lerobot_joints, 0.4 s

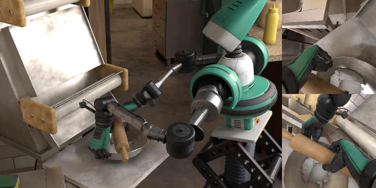R joints 90 -22 -92 74 -144 54 -108, 393 381 961, 13 32 -94, 71 63 31, 48, tips 15 11 124, 21 74 125, 4 74 125, -13 74 121, -27 75 109. L joints -19 78 32 107 69 -99 99, 392 490 918, 0 -43 -90, -1 -90 43, 0, tips 15 -40 124, 21 -52 125, 4 -54 125, -13 -48 122, -27 -50 109. Torso joints 237. Camera -403 1542 1842, 45 -77 -45, -86 -50 0
{"right_j1.pos": 90.1, "right_j2.pos": -21.6, "right_j3.pos": -91.9, "right_j4.pos": 74.1, "right_j5.pos": -144.2, "right_j6.pos": 54.4, "right_j7.pos": -107.5, "right_grip.pos": 50, "right_thumb_x.pos": 14.9, "right_thumb_y.pos": 10.6, "right_thumb_z.pos": 124.4, "right_index_x.pos": 20.8, "right_index_y.pos": 74.0, "right_index_z.pos": 125.3, "right_middle_x.pos": 3.7, "right_middle_y.pos": 73.9, "right_middle_z.pos": 125.0, "right_ring_x.pos": -12.7, "right_ring_y.pos": 74.4, "right_ring_z.pos": 121.4, "right_little_x.pos": -27.4, "right_little_y.pos": 74.9, "right_little_z.pos": 109.4, "left_j1.pos": -18.9, "left_j2.pos": 77.5, "left_j3.pos": 31.7, "left_j4.pos": 107.4, "left_j5.pos": 69.0, "left_j6.pos": -99.3, "left_j7.pos": 98.8, "left_grip.pos": 0, "left_thumb_x.pos": 14.6, "left_thumb_y.pos": -39.9, "left_thumb_z.pos": 124.2, "left_index_x.pos": 21.3, "left_index_y.pos": -51.6, "left_index_z.pos": 125.2, "left_middle_x.pos": 3.8, "left_middle_y.pos": -53.5, "left_middle_z.pos": 125.4, "left_ring_x.pos": -12.5, "left_ring_y.pos": -48.2, "left_ring_z.pos": 122.1, "left_little_x.pos": -27.2, "left_little_y.pos": -49.5, "left_little_z.pos": 109.5, "t1.pos": 237.0}

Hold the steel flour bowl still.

{"right_j1.pos": 89.9, "right_j2.pos": -21.5, "right_j3.pos": -92.1, "right_j4.pos": 74.2, "right_j5.pos": -144.4, "right_j6.pos": 54.3, "right_j7.pos": -107.2, "right_grip.pos": 35, "right_thumb_x.pos": 14.8, "right_thumb_y.pos": 26.8, "right_thumb_z.pos": 122.4, "right_index_x.pos": 20.7, "right_index_y.pos": 66.0, "right_index_z.pos": 123.3, "right_middle_x.pos": 4.7, "right_middle_y.pos": 70.0, "right_middle_z.pos": 123.9, "right_ring_x.pos": -12.7, "right_ring_y.pos": 73.5, "right_ring_z.pos": 121.4, "right_little_x.pos": -27.3, "right_little_y.pos": 73.7, "right_little_z.pos": 109.4, "left_j1.pos": -18.9, "left_j2.pos": 77.5, "left_j3.pos": 31.8, "left_j4.pos": 107.4, "left_j5.pos": 69.0, "left_j6.pos": -99.3, "left_j7.pos": 98.8, "left_grip.pos": 0, "left_thumb_x.pos": 15.8, "left_thumb_y.pos": -51.4, "left_thumb_z.pos": 120.4, "left_index_x.pos": 20.2, "left_index_y.pos": -44.9, "left_index_z.pos": 123.5, "left_middle_x.pos": 4.1, "left_middle_y.pos": -50.3, "left_middle_z.pos": 124.1, "left_ring_x.pos": -12.4, "left_ring_y.pos": -47.9, "left_ring_z.pos": 121.8, "left_little_x.pos": -28.0, "left_little_y.pos": -50.3, "left_little_z.pos": 109.5, "t1.pos": 237.1}
